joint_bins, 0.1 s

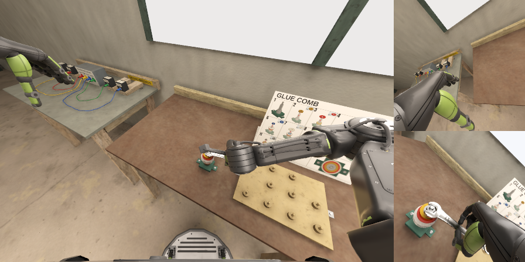R joints 86 38 -105 133 38 -97 115, 406 -130 82, 8 -1 -100, 95 -29 8, 5, tips 18 32 107, 19 59 108, 7 45 63, -11 43 56, -22 42 51. L joints 105 74 -62 103 86 -98 27, 433 391 381, 0 0 -100, -100 0 0, 96, tips 15 12 123, 21 -106 124, 4 -106 125, -13 -107 122, -28 -104 102. Torso joints 453. Base. Head 0 46. Camera 104 1 561, 69 0 -72, 0 -100 0

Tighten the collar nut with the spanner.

129 131 133 124 139 134 122 0 128 128 128 128 128 128 128 128 128 128 128 128 128 128 128 128 128 128 128 128 128 128 255 128 128 128 128 128 128 128 128 128 128 128 128 128 128 128 128 128 128 128 128 128
